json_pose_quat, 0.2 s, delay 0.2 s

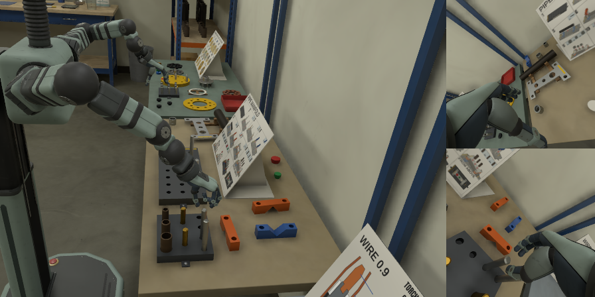R 542 -368 158, 0 0 -100, 100 -1 0, 27, tips 12 19 105, 20 59 106, 5 59 105, -8 34 55. L 411 428 252, 0 0 -100, -91 -42 0, 81, tips 13 10 103, 18 -89 104, 3 -89 105, -11 -90 102. Base. Camera 400 -1251 808, 18 87 -46, 98 -16 8
{"right": {"position": [0.542, -0.368, 0.158], "rotation": [0.001, 0.711, 0.703, 0.001], "gripper": 0.027, "thumb": [0.012, 0.019, 0.105], "index": [0.020, 0.059, 0.106], "middle": [0.005, 0.059, 0.105], "ring": [-0.008, 0.034, 0.055]}, "left": {"position": [0.411, 0.428, 0.252], "rotation": [0.001, 0.842, -0.540, 0.000], "gripper": 0.081, "thumb": [0.013, 0.010, 0.103], "index": [0.018, -0.089, 0.104], "middle": [0.003, -0.089, 0.105], "ring": [-0.011, -0.090, 0.102]}, "base": [0.000, 0.000, 0.000]}

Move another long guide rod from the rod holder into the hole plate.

{"right": {"position": [0.543, -0.366, 0.135]}, "left": {"position": [0.411, 0.429, 0.252], "rotation": [0.002, 0.842, -0.540, 0.001]}}
